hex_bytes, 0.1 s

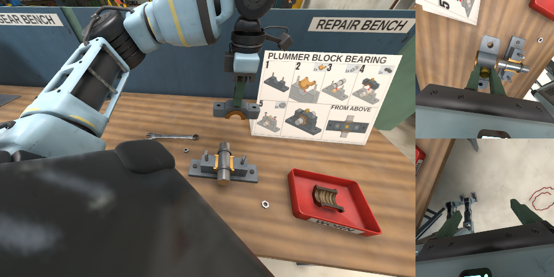R 393 148 -231, 0 100 0, 69 0 -72, 110. L 84 208 349, 0 100 0, -11 0 -99, 22. Base. Head 46 47. Camera 404, 0 73 69, 100 0 0

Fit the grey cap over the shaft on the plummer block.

8008008008008008000007CF919809800800800FEE800800800800800
